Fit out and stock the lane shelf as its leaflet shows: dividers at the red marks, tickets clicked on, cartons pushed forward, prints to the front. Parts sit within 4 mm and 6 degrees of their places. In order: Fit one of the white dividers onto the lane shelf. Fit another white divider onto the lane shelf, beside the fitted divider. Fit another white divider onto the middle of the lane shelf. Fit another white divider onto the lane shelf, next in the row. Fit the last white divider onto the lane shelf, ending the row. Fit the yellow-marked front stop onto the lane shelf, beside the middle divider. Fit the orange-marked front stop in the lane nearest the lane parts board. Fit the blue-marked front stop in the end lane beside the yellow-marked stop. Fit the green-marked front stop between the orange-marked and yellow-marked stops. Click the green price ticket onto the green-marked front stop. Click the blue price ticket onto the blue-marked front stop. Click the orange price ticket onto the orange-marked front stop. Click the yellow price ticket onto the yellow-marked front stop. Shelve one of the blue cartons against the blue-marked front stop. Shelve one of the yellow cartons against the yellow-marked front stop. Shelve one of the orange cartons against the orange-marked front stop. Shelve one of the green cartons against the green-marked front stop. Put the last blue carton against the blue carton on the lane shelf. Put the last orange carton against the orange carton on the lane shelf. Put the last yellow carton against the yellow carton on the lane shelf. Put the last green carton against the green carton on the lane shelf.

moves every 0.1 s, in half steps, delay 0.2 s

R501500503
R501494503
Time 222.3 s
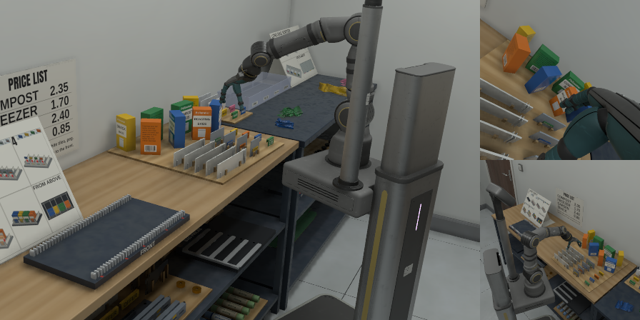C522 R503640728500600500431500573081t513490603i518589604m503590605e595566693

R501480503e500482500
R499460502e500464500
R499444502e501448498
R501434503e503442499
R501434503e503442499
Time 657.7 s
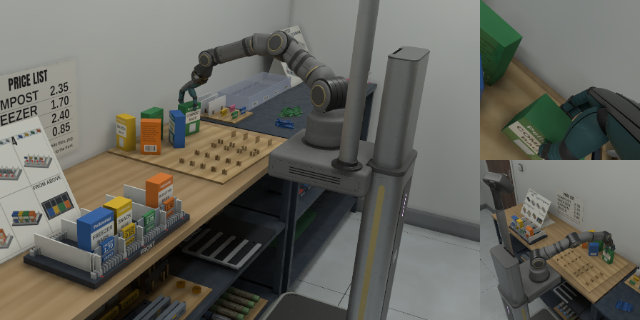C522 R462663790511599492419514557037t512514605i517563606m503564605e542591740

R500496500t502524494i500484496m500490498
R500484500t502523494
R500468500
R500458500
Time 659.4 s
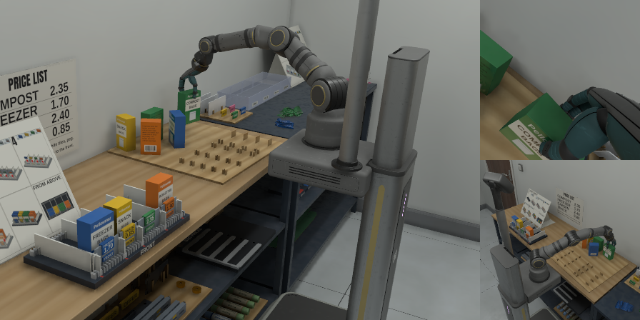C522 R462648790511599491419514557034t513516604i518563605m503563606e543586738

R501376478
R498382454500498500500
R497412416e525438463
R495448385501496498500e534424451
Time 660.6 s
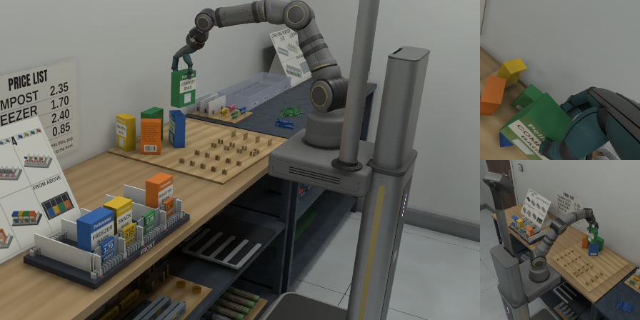C522 R459624745512599493417513554034t513516604i518563605m503563606e552562716

R494504347
R494504347498494499500
R494504347
R494502347500496500500
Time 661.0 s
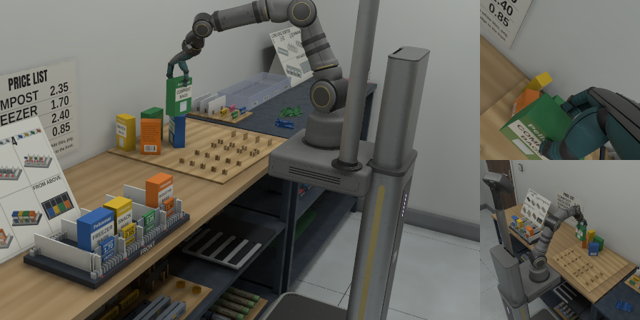C522 R458625721512599494415513552034t513516604i518563605m503563606e553558707

R494502347500496500500
R496502348500496500500
R493504349500496500500e471512470
R493504349500496500500
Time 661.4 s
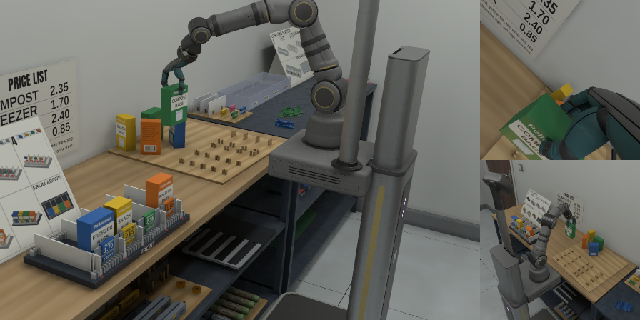C522 R457625697512599494414513550034t513516604i518563605m503563606e551558701

R493504349500494500500
R493504349
R494502347500494500500
R494504347t501523494m501491497
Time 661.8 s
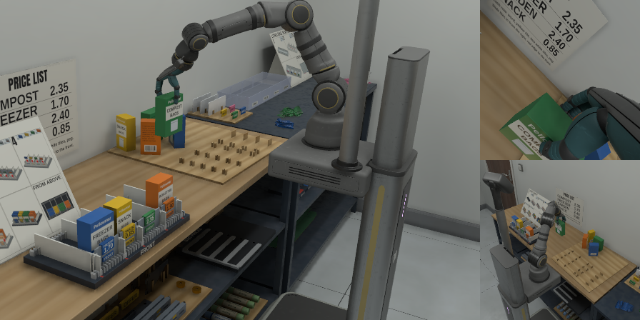C522 R455626674512599495413513548034t513516604i518563605m503563606e545561696

R494504347500496500500
R495504350500496500500
R494502356500496500500
R495502369499496502500
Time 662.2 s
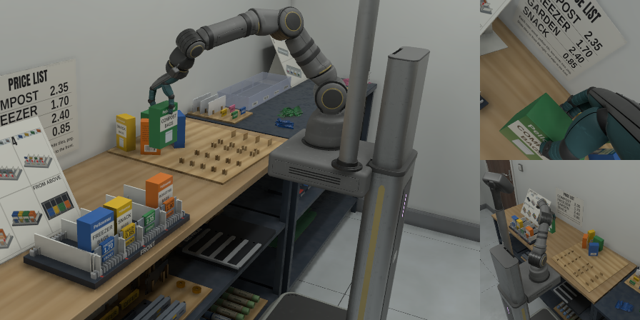C522 R454627650513599495412513546034t512516604i518562605m504563605e537567686

R497502394499496502500
R498502423
R500500454
hold
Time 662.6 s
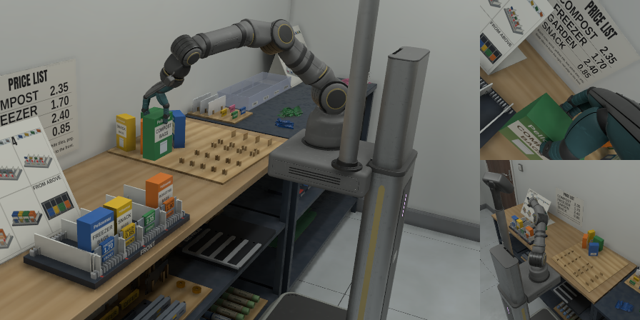C522 R453627631513599496411513544034t512516604i518562605m504563605e532575676

hold
hold
hold
hold
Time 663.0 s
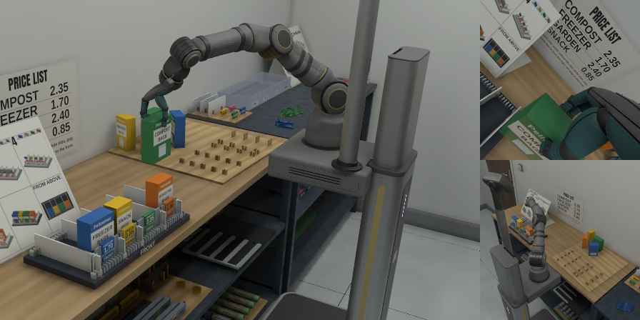C522 R453627628512599496411513544034t512516604i518562605m504563605e531576674

hold
hold
R500498504
Rt503523494i498485497
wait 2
B500501500
B497507500
B493520500
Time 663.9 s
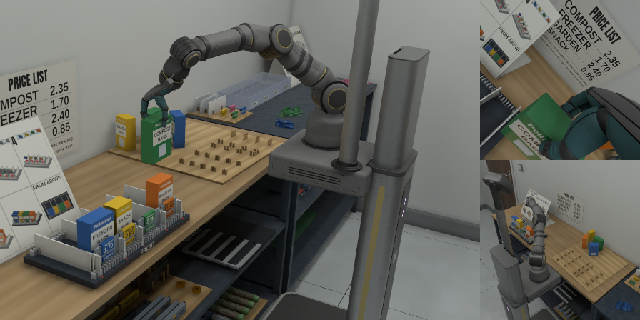C522 R453627629512599496411513544034t513516604i517563605m504563605e531576674

B489534500
B485546500
B482553500
B480556500
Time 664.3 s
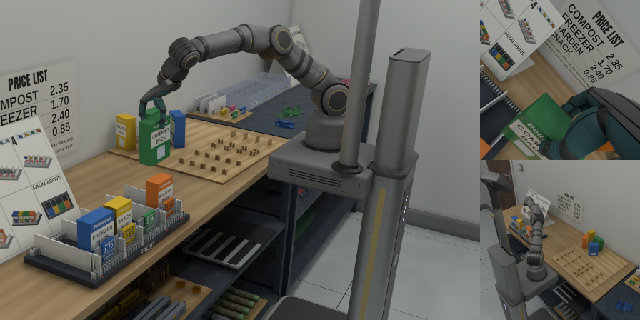C522 R452627618512599495411513544034t513516604i517563605m504563605e529576660

Rt501523494 B481555501
B483551501
B486542500
B490529500
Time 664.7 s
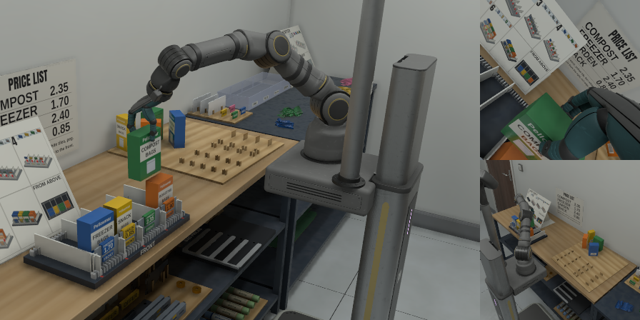C522 R449627593512599496411513544034t513516604i517563605m504563605e526576636

B495515500
hold
hold
Rt500523494i500484496
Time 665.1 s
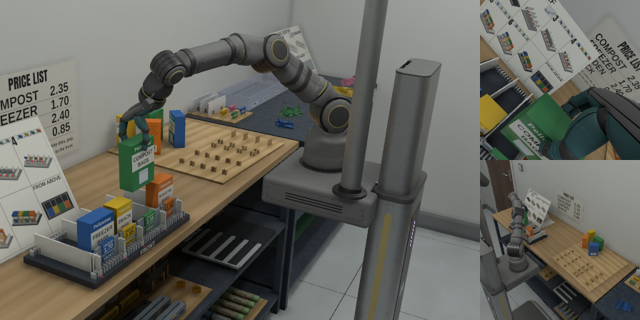C522 R448627582512599496411513544034t513516604i517563605m504563605e526576628

hold
hold
hold
R501516503
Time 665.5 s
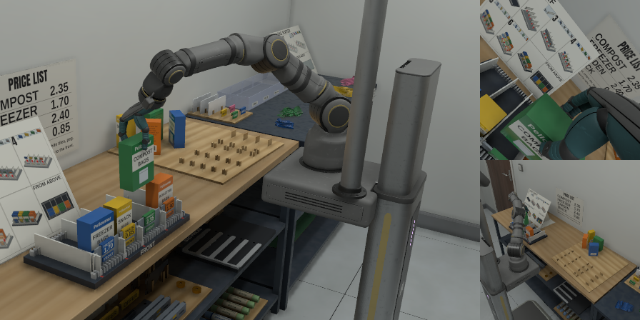C522 R447627583512599496411513544034t512516604i517562605m504563605e525576628

R501538503
R503564503497500501500
R503582503497502503500
R506584502
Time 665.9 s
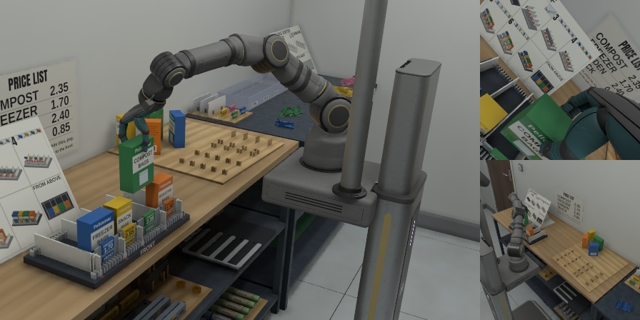C522 R447631583512599496411513544034t512516604i517562605m504563605e525576628

R506576502
R503560503497500501500
R501548503
R501542503
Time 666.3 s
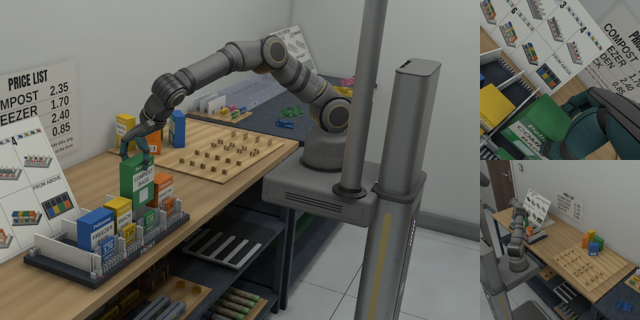C522 R448643583511599494411513544034t512516604i517562605m504563605e524577629

R501544503
R501554503
R502560501
R504554500
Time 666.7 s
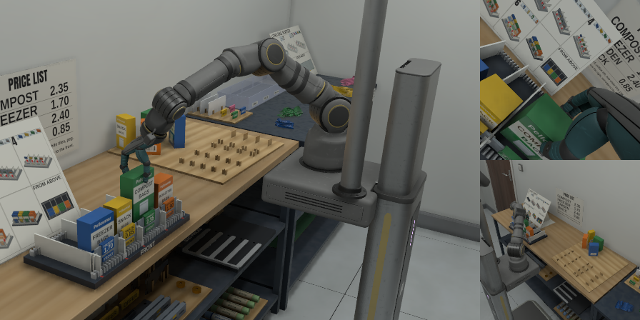C522 R448651583511599494411513544034t512516604i517562605m504563605e523579628

R504544500
R506528501
R507518499
hold
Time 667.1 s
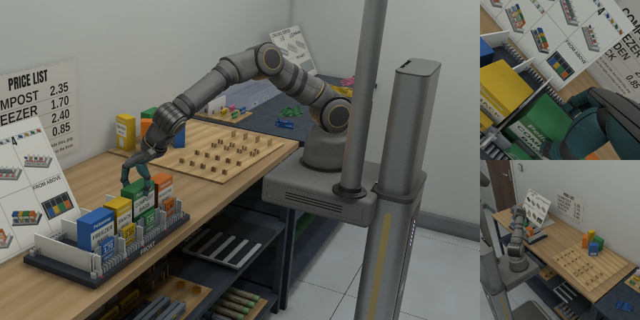C522 R448659583511599494411513544034t512516604i517562605m504563605e522581627

hold
hold
hold
Rt501512498i500492499m500495499
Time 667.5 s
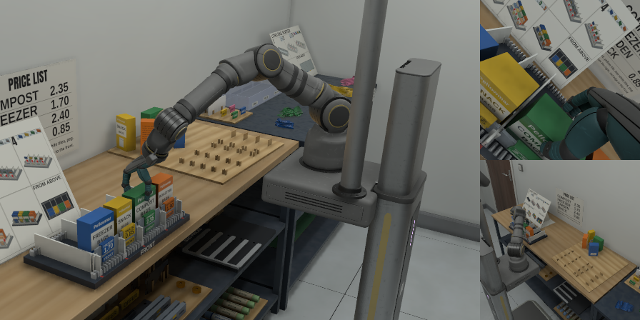C522 R449661582511599494411513544034t512516604i517562605m504563605e522582627

Rt501500500i500499500m500499500
Rt500499500i500501500m500501500
Rt500499500i500502500m500502500
Rt500499500i500502500m500502500
Rt500498500i500502500m500503500
Rt500493500i500507500m500507500
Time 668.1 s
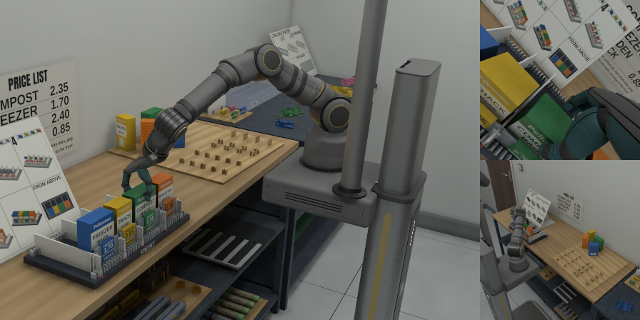C522 R449661582511599494411513544040t512513605i517565606m503565605e522582627

Rt500494500
Rt500496500i501504500m500503500
hold
R501494503
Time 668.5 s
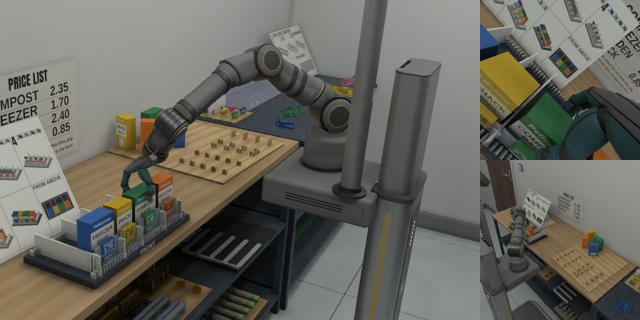C522 R449661582511599494411513544052t512507605i517571606m503571605e522582627

R501484503t501500500
R501470503
R501456503
R499448502
R499450502
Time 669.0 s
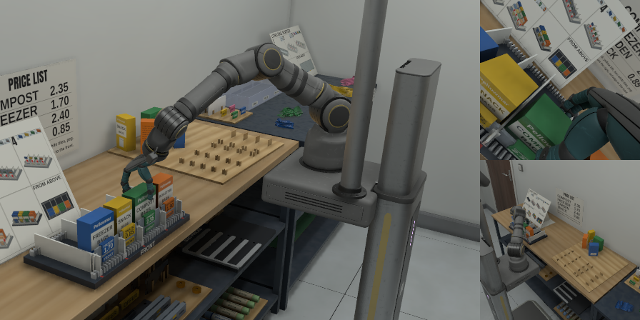C522 R449659582511599494411513544051t513507605i518571606m503571606e522580627

R499460502
hold
hold
R501494503
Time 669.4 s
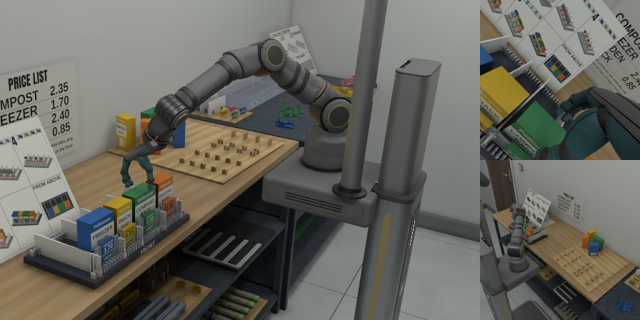C522 R449651582511599493411513544051t513507605i518571606m503571606e524578628

hold
hold
hold
R502496520499508502500e501494513
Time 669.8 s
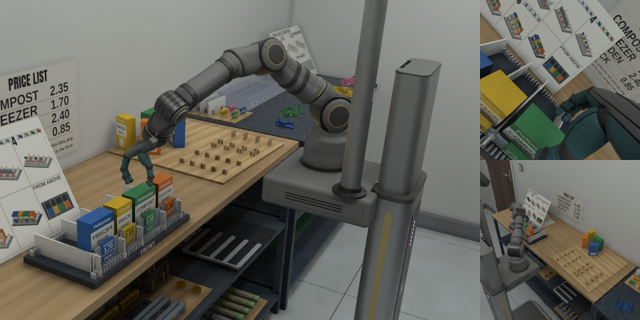C522 R449651582511599494411513544051t513507605i518571606m503571606e524578628

R505492544500516504500
R508486582501530509500
R515482613500542511500
R516478644501554513500
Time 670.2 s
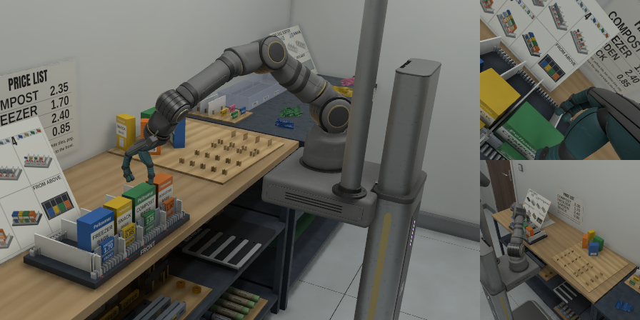C522 R450650587509599493414511550051t513507605i518571606m503571606e525575631

R519474663500562515500
R520472672500566515500
R520472676500566515500
R522472677500568515500
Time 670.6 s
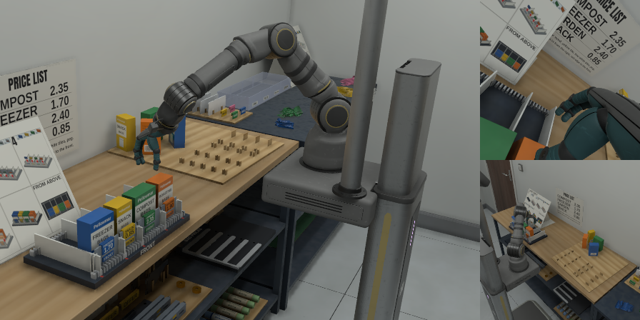C522 R452646610498600492432505573051t513507605i518571606m503571606e532566637

R521474679502568516500
R521476679501568518500
R521478679501568518500
R522484677501568518500
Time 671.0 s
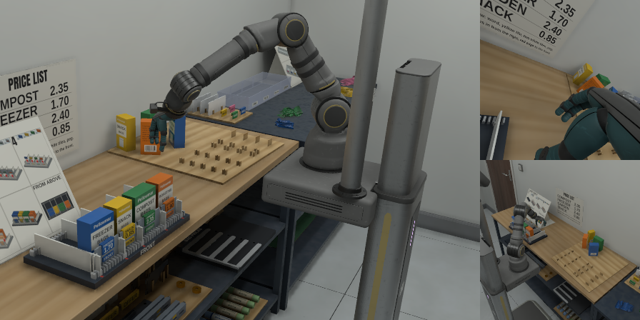C522 R455642637487599494462500593051t513507605i518571606m503571606e539561643

R522488677502568516500
R522496677502568516500e498500536
R520500676501568518500
R520508676501568518500
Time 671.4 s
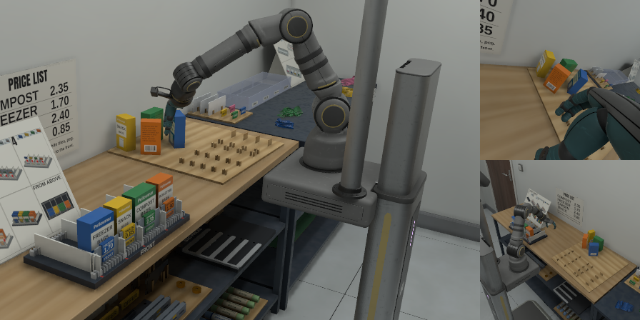C522 R458640665477597501498498600051t513507605i518571606m503571606e541560647

R520514676501568518500
R520518676499568517500
R520522676499568517500
R520524676501566518500
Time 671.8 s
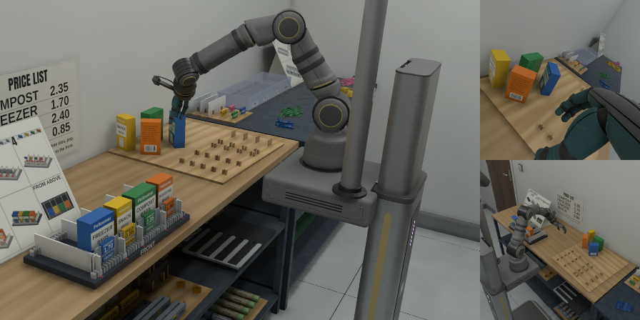C522 R461642692470595511534500594051t513507605i518571606m503571606e537562654

R519526674501566518500
R519526674501566518500
R518526671502566516500
R519526665502562516500
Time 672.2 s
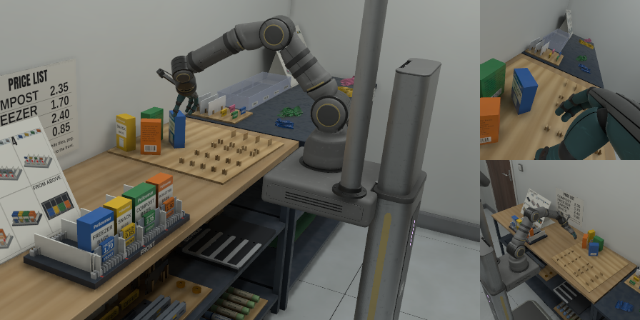C522 R463646719467592522565505576051t513507605i518571606m503571606e530570662

R516524650502558516500
R513518621501546513500
R510512587502534510500
R506508553502520505500
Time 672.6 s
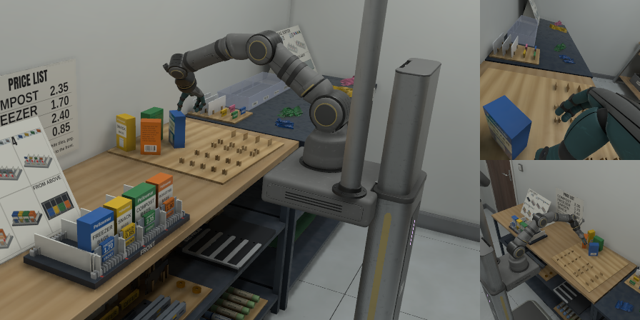C522 R466649744469589533585511551051t513507605i518571606m503571606e523584673

R504504526
hold
hold
hold
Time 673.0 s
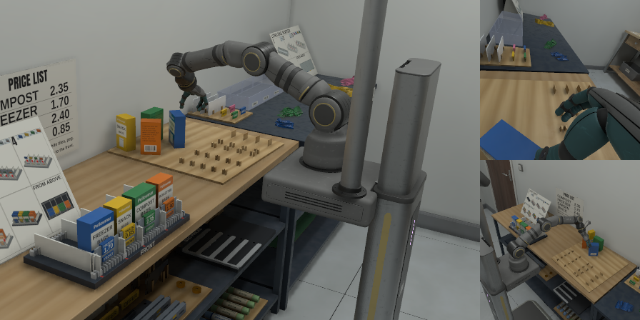C522 R467650750470588536589512544051t513507605i518571606m503571606e522590677

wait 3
R498498499
hold
hold
R501500498
hold
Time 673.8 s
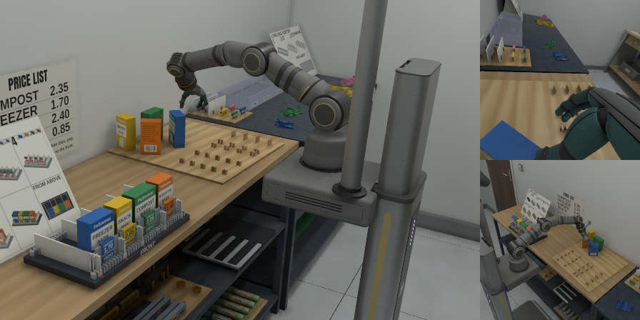C522 R467650750470588536589512544051t513507605i518571606m503571606e522590677

hold
hold
B501500500
B510500500
B523500499
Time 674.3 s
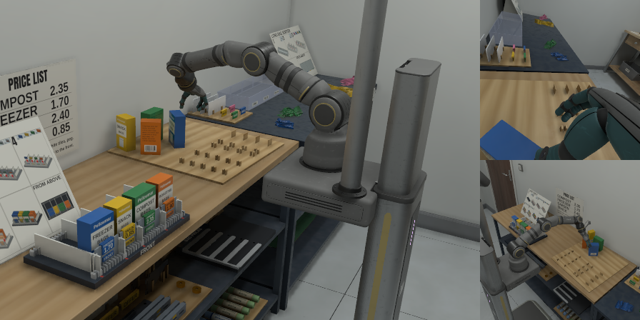C522 R467650750470588536589512544051t513507605i518571606m503571606e522589677

B534500499
B535501499
R499500502 B524501499
hold
